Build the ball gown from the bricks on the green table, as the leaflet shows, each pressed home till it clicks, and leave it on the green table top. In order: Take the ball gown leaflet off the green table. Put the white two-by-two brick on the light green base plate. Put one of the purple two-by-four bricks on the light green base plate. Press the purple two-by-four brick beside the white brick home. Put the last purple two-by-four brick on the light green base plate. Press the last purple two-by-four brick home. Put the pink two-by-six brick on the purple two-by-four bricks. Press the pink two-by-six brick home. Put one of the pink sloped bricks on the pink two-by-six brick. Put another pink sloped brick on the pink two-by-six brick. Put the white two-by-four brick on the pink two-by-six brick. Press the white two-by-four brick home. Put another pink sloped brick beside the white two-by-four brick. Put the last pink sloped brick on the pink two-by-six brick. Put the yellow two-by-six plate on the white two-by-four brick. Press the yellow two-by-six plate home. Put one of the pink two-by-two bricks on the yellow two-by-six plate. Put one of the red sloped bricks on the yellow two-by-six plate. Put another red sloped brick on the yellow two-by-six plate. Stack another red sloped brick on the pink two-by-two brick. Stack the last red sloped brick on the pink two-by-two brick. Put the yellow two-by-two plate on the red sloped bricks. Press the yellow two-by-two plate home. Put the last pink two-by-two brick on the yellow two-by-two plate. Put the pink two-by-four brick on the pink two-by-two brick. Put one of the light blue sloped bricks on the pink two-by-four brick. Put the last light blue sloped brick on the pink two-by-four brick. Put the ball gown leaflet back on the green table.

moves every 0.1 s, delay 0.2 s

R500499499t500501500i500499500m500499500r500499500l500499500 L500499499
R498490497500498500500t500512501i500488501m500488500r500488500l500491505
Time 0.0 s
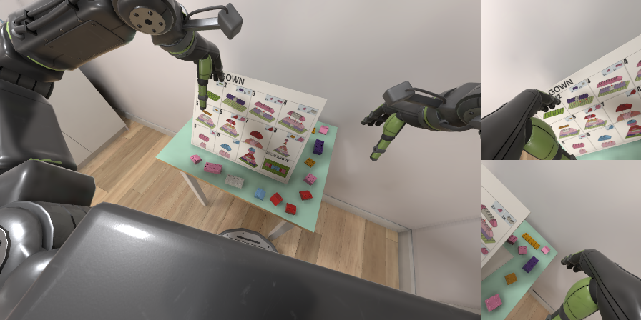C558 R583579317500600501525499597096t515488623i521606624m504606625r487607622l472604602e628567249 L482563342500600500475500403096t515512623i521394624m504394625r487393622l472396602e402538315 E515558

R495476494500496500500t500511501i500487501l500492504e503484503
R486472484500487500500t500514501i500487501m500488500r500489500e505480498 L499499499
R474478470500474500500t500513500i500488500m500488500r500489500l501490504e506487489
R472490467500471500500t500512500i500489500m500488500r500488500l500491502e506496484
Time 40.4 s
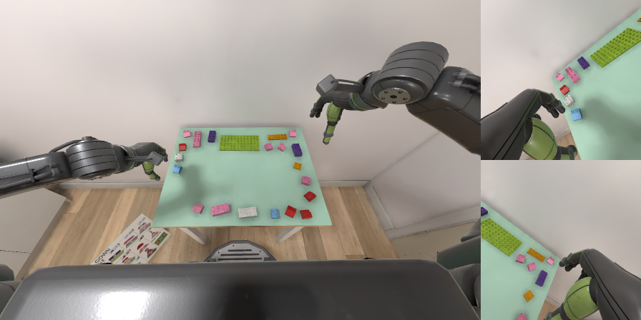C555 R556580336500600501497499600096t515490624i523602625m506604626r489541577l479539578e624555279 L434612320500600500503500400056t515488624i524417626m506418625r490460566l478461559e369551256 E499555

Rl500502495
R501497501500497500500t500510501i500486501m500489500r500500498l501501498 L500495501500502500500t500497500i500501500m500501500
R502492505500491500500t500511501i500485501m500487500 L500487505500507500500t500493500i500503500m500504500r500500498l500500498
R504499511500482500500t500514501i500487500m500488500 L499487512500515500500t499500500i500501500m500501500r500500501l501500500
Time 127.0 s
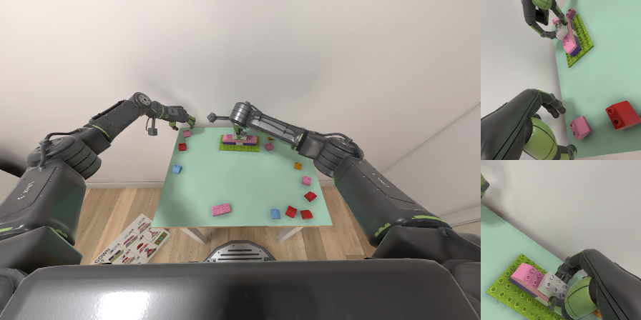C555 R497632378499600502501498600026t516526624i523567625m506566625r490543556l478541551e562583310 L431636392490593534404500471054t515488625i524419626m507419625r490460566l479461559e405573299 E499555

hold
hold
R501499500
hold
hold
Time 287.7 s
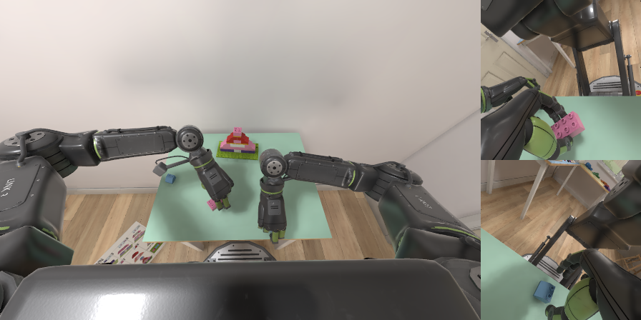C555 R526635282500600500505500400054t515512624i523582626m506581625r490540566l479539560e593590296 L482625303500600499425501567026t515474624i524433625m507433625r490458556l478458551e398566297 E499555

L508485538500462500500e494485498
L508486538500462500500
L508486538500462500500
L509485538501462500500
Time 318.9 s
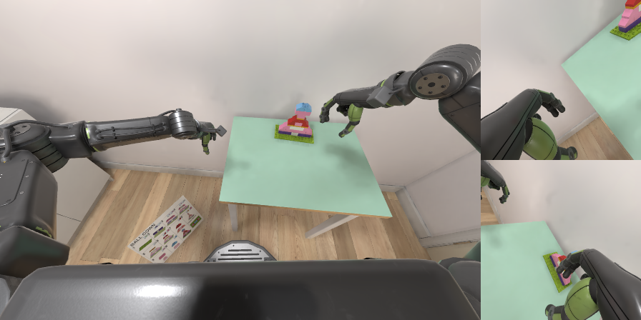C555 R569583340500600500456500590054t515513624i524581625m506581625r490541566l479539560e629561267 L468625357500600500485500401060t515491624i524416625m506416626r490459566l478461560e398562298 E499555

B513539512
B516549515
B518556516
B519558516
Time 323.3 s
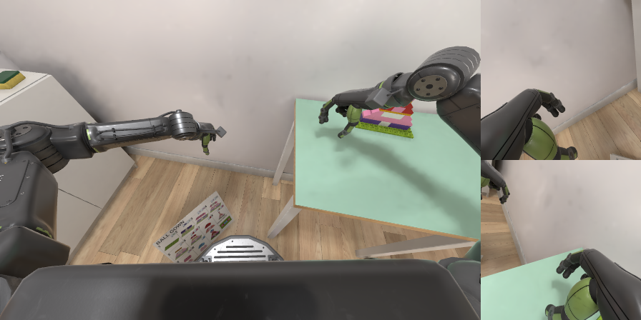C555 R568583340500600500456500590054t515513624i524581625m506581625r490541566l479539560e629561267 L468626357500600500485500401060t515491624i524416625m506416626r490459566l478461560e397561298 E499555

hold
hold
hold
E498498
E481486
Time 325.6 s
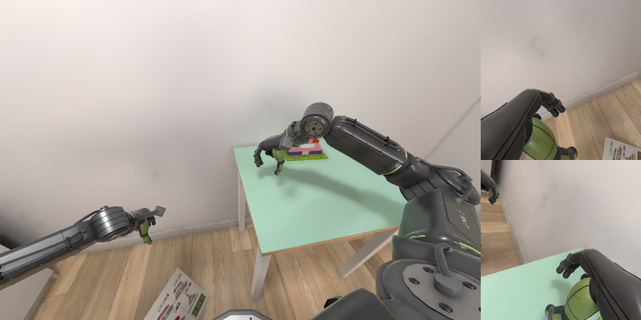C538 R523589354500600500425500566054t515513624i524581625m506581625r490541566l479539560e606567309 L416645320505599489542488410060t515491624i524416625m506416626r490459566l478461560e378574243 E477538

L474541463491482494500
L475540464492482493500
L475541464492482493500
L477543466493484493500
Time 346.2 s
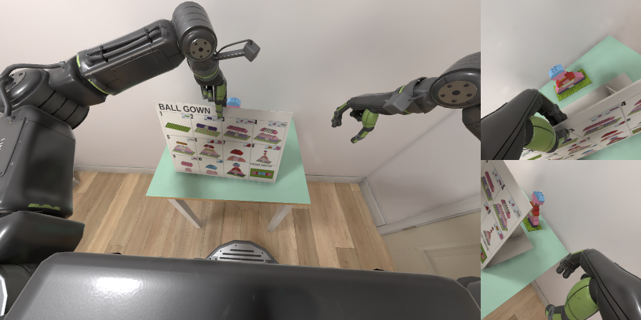C555 R575583334500600500462500592054t515513624i524581625m506581625r490541566l479539560e631561258 L484580351499597477496477403000t514461624i523449626m505447625r490457556l478459551e413544312 E503555

hold
hold
hold
L499498498
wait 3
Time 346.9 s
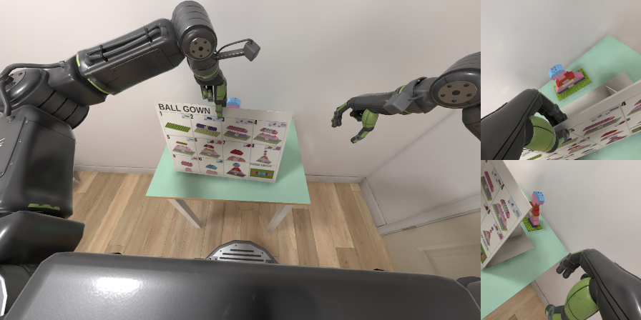C555 R575583334500600500462500592054t515513624i524581625m506581625r490541566l479539560e631561258 L484580350499597477496477403000t514461624i523449626m505447625r490457556l478459551e413544311 E503555

L499501505498500500500t501489496i499506497m501505497
L500502512495500500500t499500500i500501500m500501500
L500504517493500500500t500502500i500498500m500498500
L500505520492500500500t500504500i500495500m499496500
L500506520491500500500t501510500i500485501m499489500r500501502l500501501
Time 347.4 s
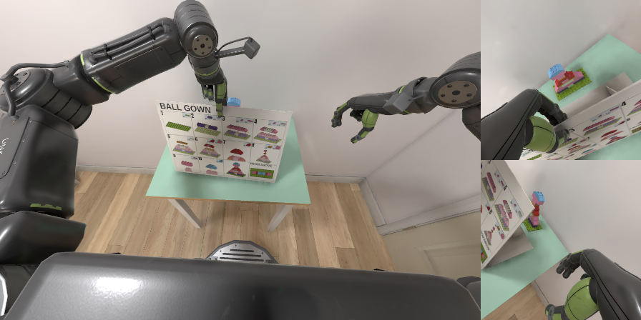C555 R575583334500600500462500592054t515513624i524581625m506581625r490541566l479539560e631561258 L484581354499596472496472404000t513462624i524448626m505447625r490457556l478459551e416545313 E503555

L500507520491500500500t501522500i500472499m500482500r500502504l501503503
L500507518493500500500t501525500i500471499m501468499r500501503l501502505
L500506515494500501500i499481499m501471498r500501507l501501503
L500505512495500501500i500493500m502481498l500500502
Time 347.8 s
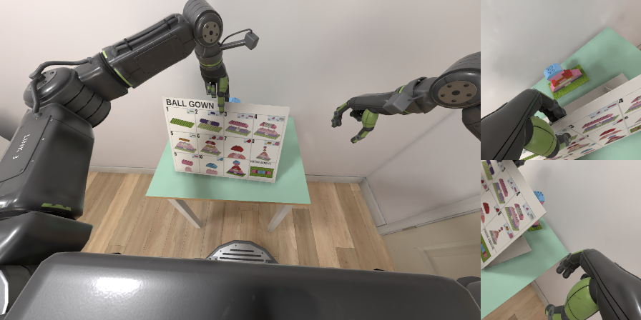C555 R575583334500600500462500592054t515513624i524581625m506581625r490541566l479539560e631561258 L485584363499591459497459409033t514477625i524428626m504431625r490459559l478461553e425546316 E503555

L500503510496500500500m501499500l500500502
L499495509m501507501r500500502
L499485508
L497474507502500500500m500504501r500500501l500500502
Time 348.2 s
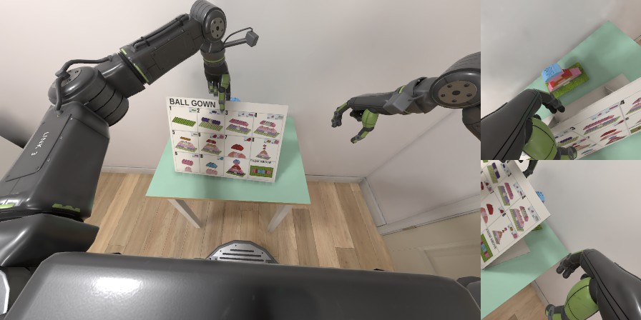C555 R575583334500600500462500592054t515513624i524581625m506581625r490541566l479539560e631561258 L485586368498587451497451413063t515491624i524416626m506410624r490459565l479461557e431546317 E503555

L493468503503500500500
L486475488506500500500e477488494
L480487472509500499500l501500501
L476493462510500499500
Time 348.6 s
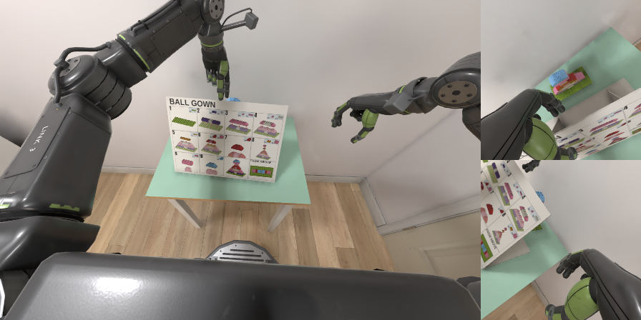C555 R575583334500600500462500592054t515513624i524581625m506581625r490541566l479539560e630561258 L483575371498589454497454411060t515491624i524416626m506416625r490459566l478461559e429540316 E503555

L473494456511500499500
L472494452512500500500
L474495454511500500500
L477496460509500500500e464501476
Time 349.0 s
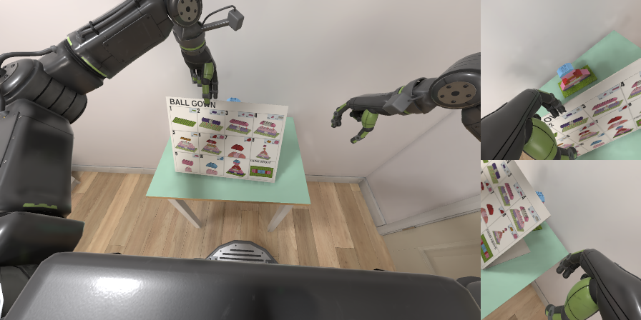C555 R575583334500600500462500592054t515513624i524581625m506581625r490541566l479539560e631561258 L473573354499595470496470405060t515491624i524416626m506416625r490459566l479461559e406542308 E503555

L482497470507500499500e474500480
L488498479505500499500e482499485
L494499489502500500500e492499493
L498499496e499500499
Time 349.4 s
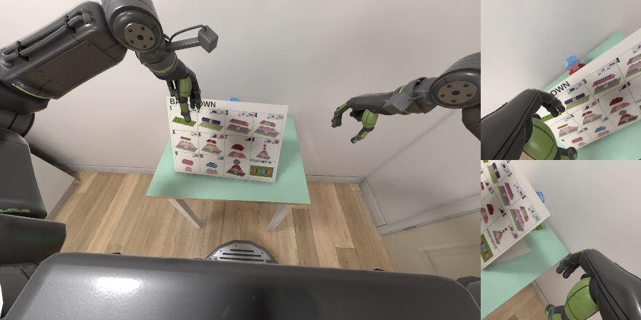C555 R575583334500600500462500592054t515513624i524581625m506581625r490541566l479539560e631561258 L465571340500599484496484401060t515491624i524416626m506416625r490459566l479461559e394542299 E503555

hold
hold
hold
hold
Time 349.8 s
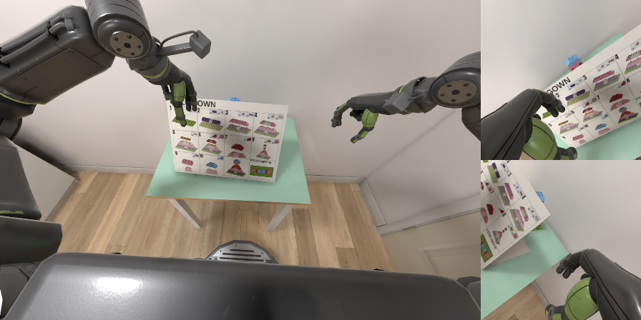C555 R575583335500600500462500592054t515513624i524581625m506581625r490541566l479539560e631561258 L464571338500599485496485401060t515491624i524416626m506416625r490459566l479461559e393542298 E503555

hold
L499499499
hold
hold
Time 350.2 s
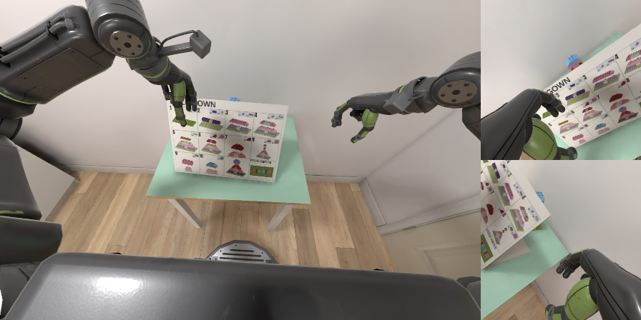C555 R575583334500600500462500592054t515513624i524581625m506581625r490541566l479539560e631561258 L464571338499599485496485401060t515491624i524416626m506416625r490459566l479461559e393542298 E503555

hold
hold
hold
hold
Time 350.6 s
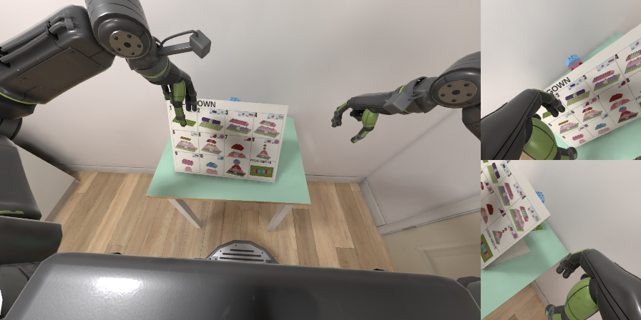C555 R575583334500600500462500592054t515513624i524581625m506581625r490541566l479539560e631561258 L464571338499599485496485401060t515491624i524416626m506416625r490459566l479461559e393542298 E503555

done
